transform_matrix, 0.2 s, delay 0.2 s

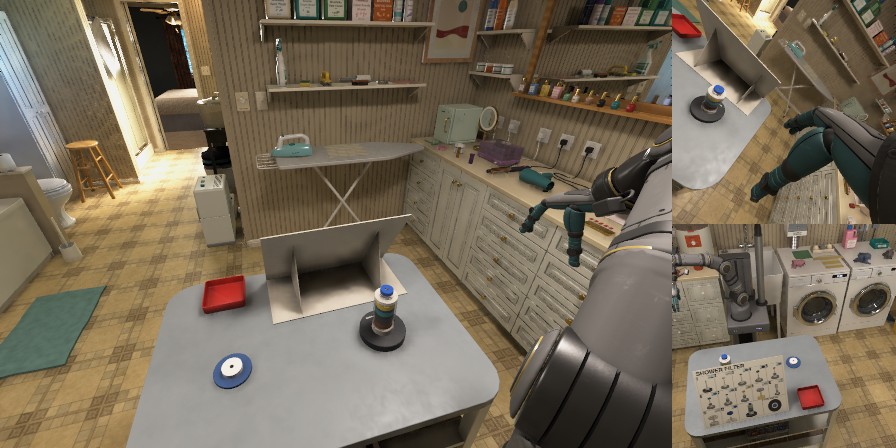R 356 -300 1251, 0 0 -100, 100 0 0, 81, tips 13 -10 103, 18 89 104, 3 90 105. Base. Camera 27 138 1536, 84 -19 -51, -22 -98 0
matrix: 0.000 1.000 0.001 0.356 1.000 0.000 0.001 -0.300 0.001 0.001 -1.000 1.251; gripper: 0.081; thumb: 0.013 -0.010 0.103; index: 0.018 0.089 0.104; middle: 0.003 0.090 0.105
base: 0.000 0.000 0.000

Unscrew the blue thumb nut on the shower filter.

matrix: 0.009 1.000 0.002 0.365 1.000 -0.009 0.000 -0.290 0.000 0.002 -1.000 1.253; gripper: 0.073; thumb: 0.013 -0.001 0.104; index: 0.018 0.080 0.105; middle: 0.003 0.081 0.105
